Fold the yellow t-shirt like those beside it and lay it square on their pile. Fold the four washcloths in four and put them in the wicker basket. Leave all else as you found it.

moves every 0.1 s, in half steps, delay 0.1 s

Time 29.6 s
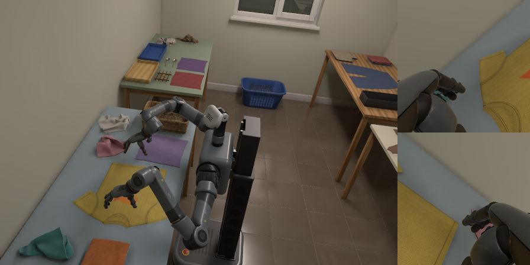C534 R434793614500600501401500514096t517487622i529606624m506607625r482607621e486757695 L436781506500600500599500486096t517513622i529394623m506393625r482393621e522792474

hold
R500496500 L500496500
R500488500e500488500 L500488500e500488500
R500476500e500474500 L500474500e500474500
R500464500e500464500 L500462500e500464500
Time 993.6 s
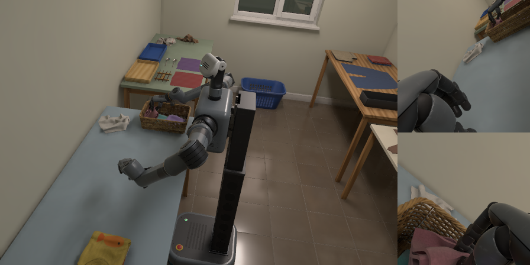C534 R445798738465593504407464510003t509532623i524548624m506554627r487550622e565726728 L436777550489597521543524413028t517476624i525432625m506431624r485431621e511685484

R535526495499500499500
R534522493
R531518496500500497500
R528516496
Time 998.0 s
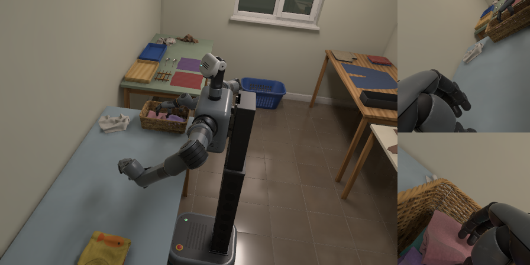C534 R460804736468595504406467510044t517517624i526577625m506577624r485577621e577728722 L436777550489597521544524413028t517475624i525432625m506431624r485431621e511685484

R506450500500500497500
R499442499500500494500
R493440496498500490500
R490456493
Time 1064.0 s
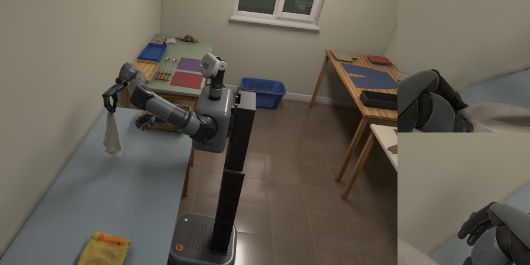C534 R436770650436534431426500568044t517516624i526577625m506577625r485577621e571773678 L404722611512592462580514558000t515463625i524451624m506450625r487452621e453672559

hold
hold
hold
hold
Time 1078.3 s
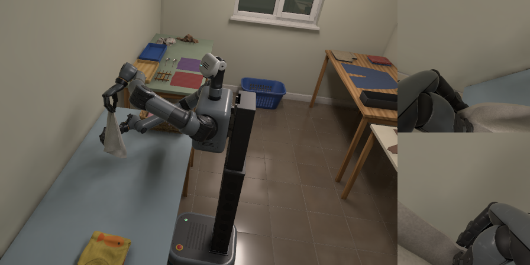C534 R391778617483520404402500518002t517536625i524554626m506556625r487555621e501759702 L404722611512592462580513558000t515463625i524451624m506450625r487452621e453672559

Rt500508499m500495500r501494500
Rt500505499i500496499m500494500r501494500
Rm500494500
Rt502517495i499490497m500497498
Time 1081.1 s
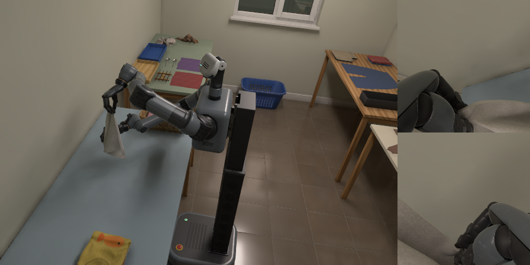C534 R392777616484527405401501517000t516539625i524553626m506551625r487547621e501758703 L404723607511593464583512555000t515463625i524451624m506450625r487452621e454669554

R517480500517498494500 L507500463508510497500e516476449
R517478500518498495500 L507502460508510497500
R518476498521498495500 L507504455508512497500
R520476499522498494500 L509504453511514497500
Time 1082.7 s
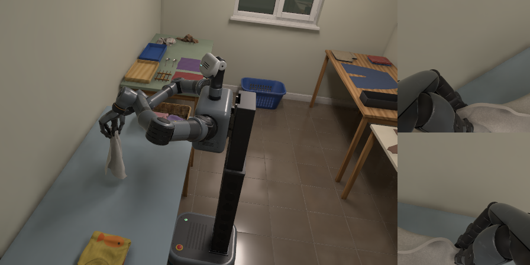C534 R412757612502585447401510513000t515540624i524553626m506551625r487547621e485729711 L412733568511599493599490514000t515463625i524451624m506450625r487452621e481675498

R525474482527498492500 L509528462513516495500
R522476482527498492500 L509528464511514497500
R521478481525496494500 L508526466511514497500
R521480481522496494500 L506526467511514497500
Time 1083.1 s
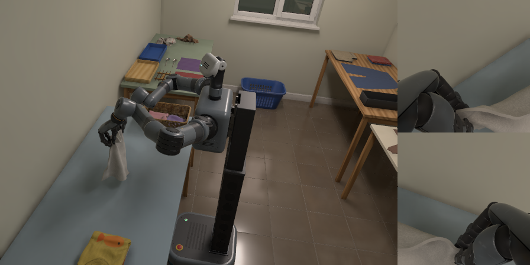C534 R417753609507593465402512513000t515540624i524553626m506551625r487547621e477722705 L414739561513599499599487501000t515463625i524451624m506450625r487452621e491679491

R519482482521498492500 L506526470511512497500
R518482484520498494500 L506524473508512497500
R517484485518498495500 L506522476507512498500
R515486487515498495500 L505520480507510498500
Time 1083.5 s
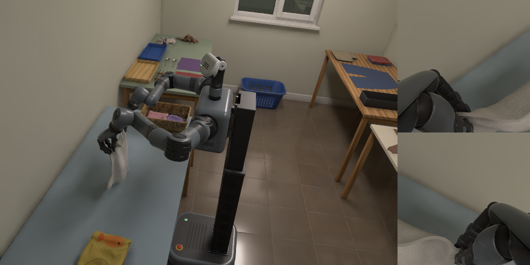C534 R421749606511597479402514514000t515540624i524553626m506551625r487547621e472716698 L415744555516599505598485491000t515463625i524451624m506450625r487452621e498682488

R514488488514498497500 L504518482507508498500
R511490491511498497500 L504514484507506498500
R505494494507500498500 L503508491
hold
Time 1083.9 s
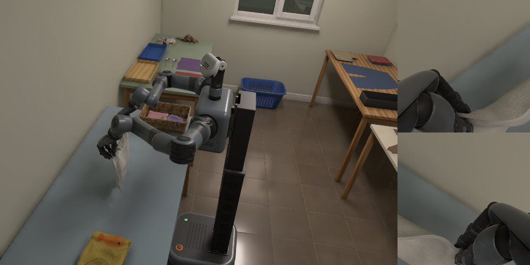C534 R423747604514598487402515514000t515540624i524553626m506551624r487547621e469713694 L416747552517598508598484486000t515463625i524451624m506450625r487452621e501683486

hold
hold
hold
hold
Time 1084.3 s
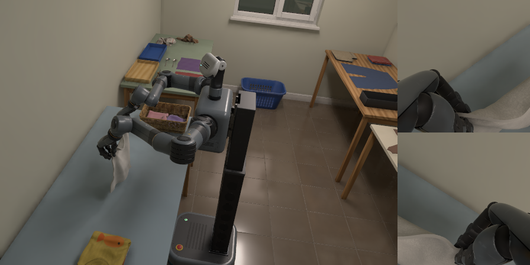C534 R423747604513598488402515514000t515540624i524553626m506551624r487547621e469713694 L416747552517598508598484486000t515463625i524451624m506450625r487452621e501683486

hold
hold
hold
hold
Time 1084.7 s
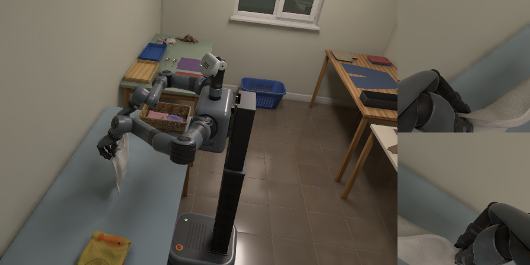C534 R423747604513598488402515514000t515540624i524553626m506551624r487547621e469713694 L416747552517598508598484486000t515463625i524451624m506450625r487452621e501683486

hold
hold
hold
hold
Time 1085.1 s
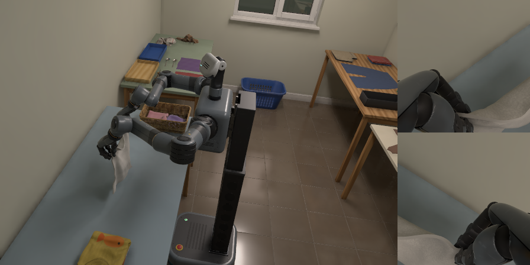C534 R423747604513598488402515514000t515540624i524553626m506551624r487547621e469713694 L416747552517598508598484486000t515463625i524451624m506450625r487452621e501683486

hold
hold
hold
hold
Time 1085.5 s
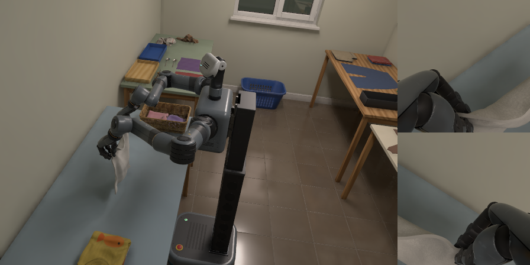C534 R423747604513598488402515514000t515540624i524553626m506551624r487547621e469713694 L416747552517598508598484486000t515463625i524451624m506450625r487452621e501683486

hold
hold
hold
hold
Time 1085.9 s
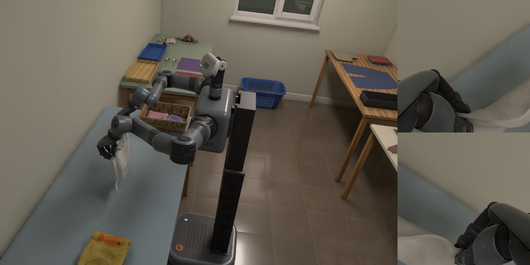C534 R423747604513598488402515514000t515540624i524553626m506551624r487547621e469713694 L416747552517598508598484486000t515463625i524451624m506450625r487452621e501683486

hold
hold
hold
hold
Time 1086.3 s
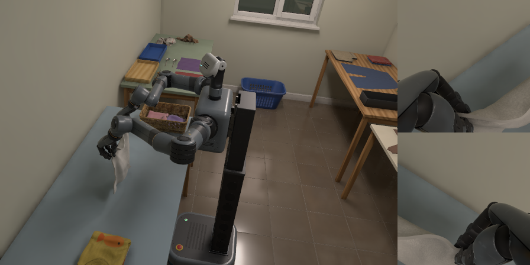C534 R423747604513598488402515514000t515540624i524553626m506551624r487547621e469713694 L416747552517598508598484486000t515463625i524451624m506450625r487452621e501683486

hold
hold
hold
R511498500 L511502497
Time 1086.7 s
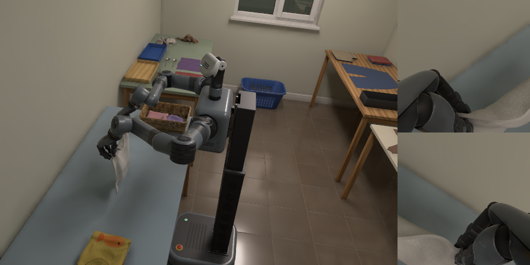C534 R423747604513598488402515514000t515540624i524553626m506551624r487547621e469713694 L416747552517598508598484486000t515463625i524451624m506450625r487452621e501683486

R523498499500500497500 L524504495499502499500
R531498499 L532506495
R534498499 L532510492
R528498499500500497500e502494504 L529514492500500497500
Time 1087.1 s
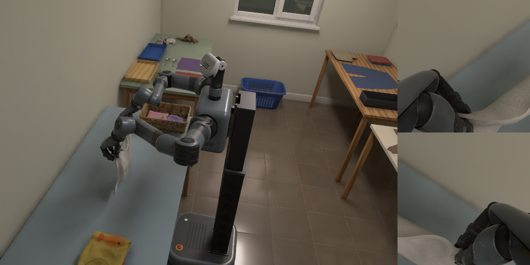C534 R429747604515598487402516514000t515540624i524553626m506551624r487547621e469714695 L422749550517598507598484486000t515463625i524451624m506450625r487452621e506684485

R523500499 L525518494
R516508501 L517526494
R509518503 L508532494
R504536504 L503540494
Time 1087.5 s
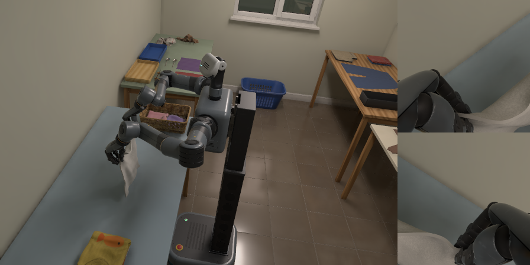C534 R433749604516598487403517514000t515540624i524553626m506551624r487547621e470714696 L425754549518598507597483485000t515463625i524451624m506450625r487452621e509685484

R503552503 L500548497
R497554503499500499500 L496548499501500499500
R490548505 L490546502500500497500
R479544505500500497500 L479544502
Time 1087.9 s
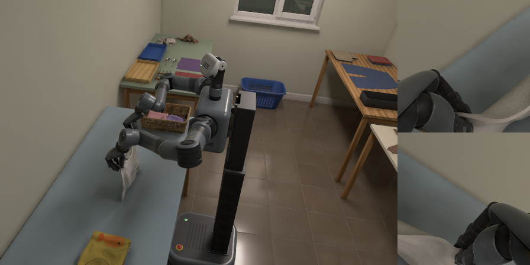C534 R432759605516598487403518514000t515540624i524553626m506551624r487547621e471719697 L425764549520598507597481486000t515463625i524451624m506450625r487452621e505685485

R469544507500500497500 L468544505500500497500
R458542507500500497500 L459542505
R454542508500500497500 L455540507500500497500e441502519
R454540508499500499500 L455538507
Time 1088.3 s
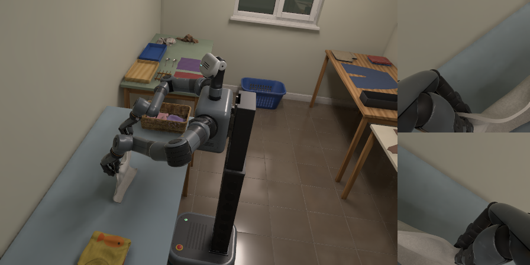C534 R424769606519597487403521514000t515540624i524553626m506551624r487547621e471722696 L417774550522597507597479485000t515463625i524451624m506450625r487452621e493687488

R456538508499500499500 L455536507
R458536507500500497500e497506492 L458538507499500499500
R458536507e494504486 L458536507
R455534507499500499500 L455536507500500497500
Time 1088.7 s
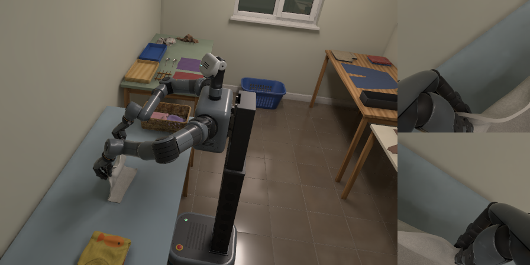C534 R414777608521597487404523514000t515540624i524553626m506551624r487547621e471724693 L407782551523597507596478485000t515463625i524451624m506450625r487452621e482689493

R455534507 L455534507
R454532508499500499500 L454530508
R456530508 L456528508500500500500
R456528508499502499500 L458526507
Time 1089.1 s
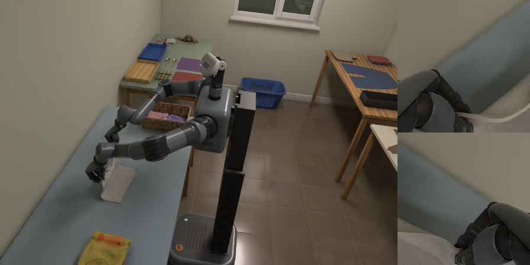C534 R404784609522596486404524513000t515540624i524553626m506551624r487547621e469726689 L397789553525597507596476485000t515463625i524451624m506450625r487452621e472692498

R456526505 L458524507499500499500
R458522507500500500500 L456524505e463512534
R458520507500500500500 L458522507500498500500
R461518507 L459518508
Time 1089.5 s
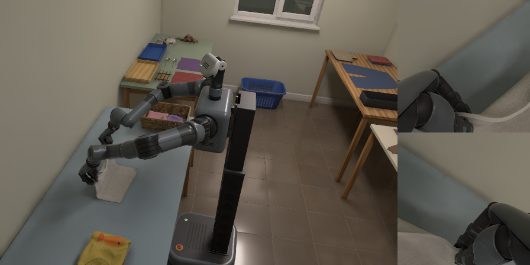C534 R395789610524596486404526514000t515540624i524553626m506551624r487547621e468728684 L388794554526596506596475486000t515463625i524451624m506450625r487452621e464695505

R462516505500500500500 L463518507500500500500
R465516505 L465514505
R466514507500500500500e491494475 L465514505500500500500
R468512505 L468514505
